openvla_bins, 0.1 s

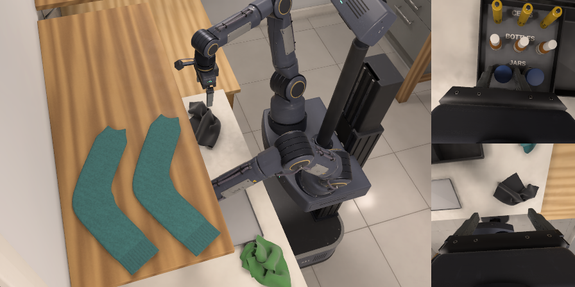R -39 -186 1567, -3 57 82, -30 -79 54, 110. L -120 297 1517, -42 61 67, -30 -79 54, 46. Base. Camera 1466, 3 -57 -82

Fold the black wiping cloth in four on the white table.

127 127 130 128 130 131 248 128 126 124 128 128 128 107 128 128 128
